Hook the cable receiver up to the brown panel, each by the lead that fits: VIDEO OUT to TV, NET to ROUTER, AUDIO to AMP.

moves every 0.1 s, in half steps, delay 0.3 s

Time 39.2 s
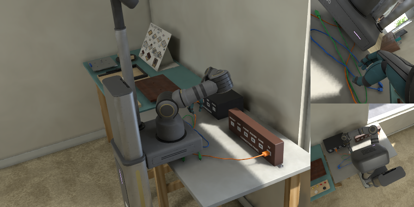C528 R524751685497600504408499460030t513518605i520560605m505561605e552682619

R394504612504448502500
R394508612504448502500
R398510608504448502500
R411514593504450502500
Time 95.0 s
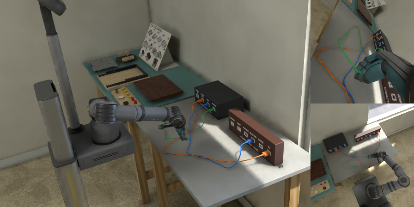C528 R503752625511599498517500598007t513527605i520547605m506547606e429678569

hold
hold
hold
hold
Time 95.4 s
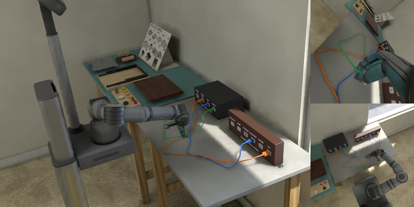C528 R504752630511599500497500600007t513527605i520547605m506547606e436682571

hold
hold
R502500502
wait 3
R500500500
hold
B503499500
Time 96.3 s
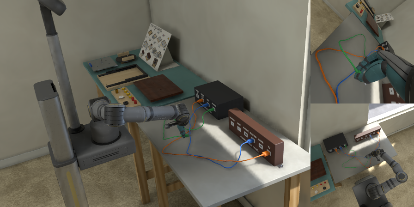C528 R504752630510599500497500600007t513527605i520547605m506547606e436682571

B513495500
B527490500
B541485500
B551481500
B557479500
B558478500
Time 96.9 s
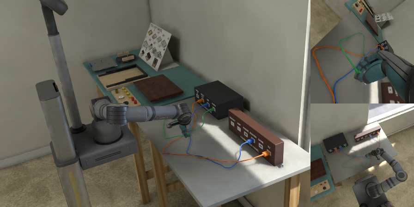C528 R509752630511599500497500600007t513527605i520547605m506547606e442682571

B555479500
B549482500
B539486500
B526491500
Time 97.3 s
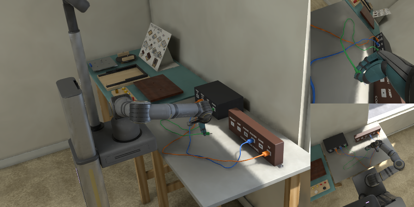C528 R533753630510599500497500600007t513527605i520547605m506547606e465682571

hold
hold
hold
hold
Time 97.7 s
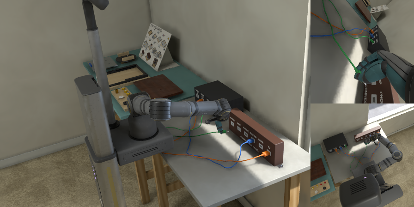C528 R551753631510599500497500600007t513527605i520547605m506547606e483682571

hold
R505502510500488500500
R507506520500474500500
R512510527500464500500
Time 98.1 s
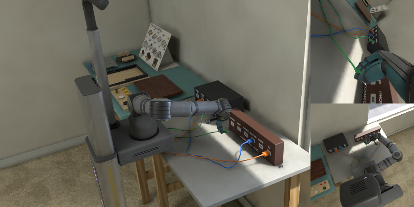C528 R551752631510599500497500600007t513527605i520547605m506547606e483682572

R518514527500460500500
R522516525500460500500
R523518521500460500500
R525520517500460500500
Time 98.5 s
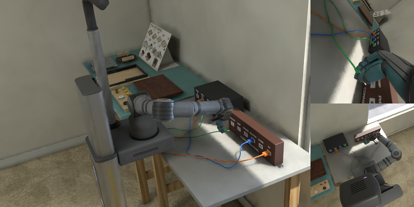C528 R552753633510599502486500599007t513527605i520547605m506547606e487684573

R525520515500462500500
R523518511500470500500
R517514509
R510508505498490500500
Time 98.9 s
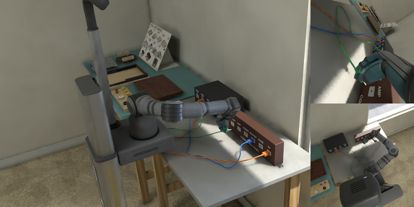C528 R555756636510599504465500594007t513527605i520547605m506547606e495689577

hold
hold
hold
hold
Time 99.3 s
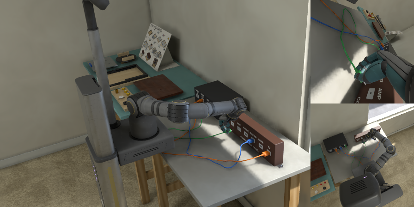C528 R558758638509599505453500588007t513527605i520547605m506547606e501692581

R516506505502494500500
R531510510502488502500
R539512514502486502500
R537508514
R529502512
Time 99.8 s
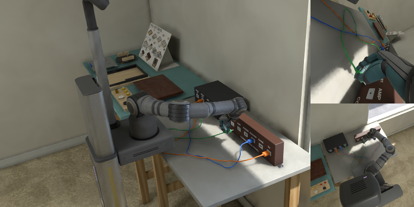C528 R558759638509599505452500588007t513527605i520548605m506547606e502692581

R523500509
R518500507
R516500505
R514500505
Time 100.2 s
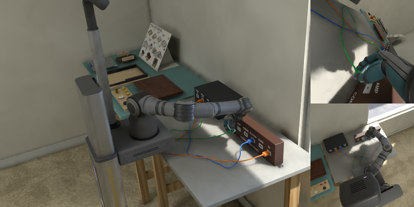C528 R564760640508600506447499585007t513527605i520548605m506547606e507695587

R514498505
hold
hold
Rt500509497i500496499m499494497
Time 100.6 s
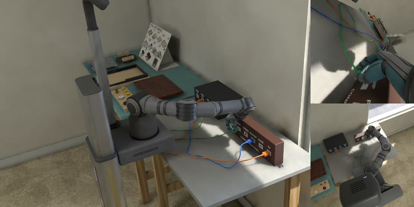C528 R567760641508600506446499584007t513528605i520548605m506547606e509696589

Rt500510497m499493497
Rt500511496i499495498
hold
R504500500500502500500t500518493i498492497m499489495
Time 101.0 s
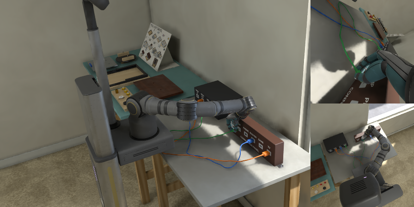C528 R568760642508600506446499584007t513528605i520548606m506547606e510696590

R508500502t502527487i497487494m498485491
R512500503500504500500t503529485i497485493m498484490
R514500503500506500500m497483490
R514498505t502529485i496486494
